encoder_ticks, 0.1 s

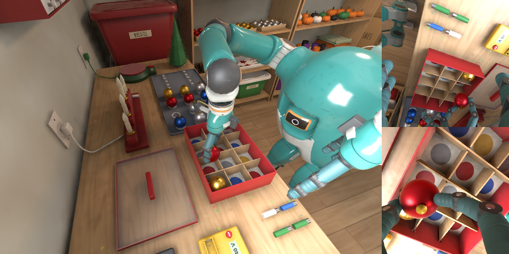R joints 137 32 -85 78 115 -94 -143, 481 45 123, -6 -8 -99, -80 -59 10, 96, tips 0 -65 146, 12 -5 137, -12 103 128. L joints 39 132 12 117 -36 78 57, 370 252 221, 9 -24 -97, 95 33 1, 126, tips 0 75 145, 12 -74 147, -12 -74 147. Torso joints 383. Base. Camera 655 364 534, -20 -70 -69, -95 30 -4
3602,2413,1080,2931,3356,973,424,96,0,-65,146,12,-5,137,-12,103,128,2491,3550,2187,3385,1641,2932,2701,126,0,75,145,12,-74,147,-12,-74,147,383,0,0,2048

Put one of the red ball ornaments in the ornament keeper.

3585,2401,1068,2935,3341,981,442,81,0,-59,146,12,-10,134,-12,102,129,2491,3550,2187,3385,1641,2932,2701,126,0,75,145,12,-74,147,-12,-74,147,383,0,0,2048
